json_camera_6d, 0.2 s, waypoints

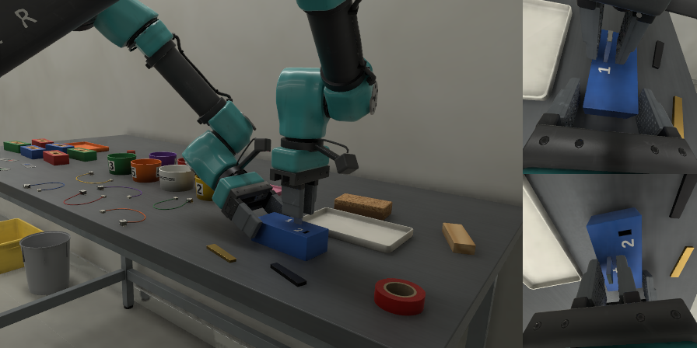R 63 56 714, -3 97 23, -68 15 -72, 20. L 13 83 750, 63 61 -47, -68 14 -72, 72. Camera 278, 3 -97 -22
{"right": {"position": [0.063, 0.056, 0.714], "rotation": [0.733, 0.177, -0.656, -0.679, 0.146, -0.719], "gripper": 0.020}, "left": {"position": [0.013, 0.083, 0.750], "rotation": [0.378, -0.778, -0.502, -0.676, 0.139, -0.724], "gripper": 0.072}}

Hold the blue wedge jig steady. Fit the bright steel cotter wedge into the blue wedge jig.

{"right": {"position": [0.063, 0.057, 0.714], "rotation": [0.733, 0.176, -0.657, -0.679, 0.146, -0.719], "gripper": 0.020}, "left": {"position": [0.013, 0.083, 0.750], "rotation": [0.379, -0.778, -0.501, -0.673, 0.140, -0.726], "gripper": 0.072}}
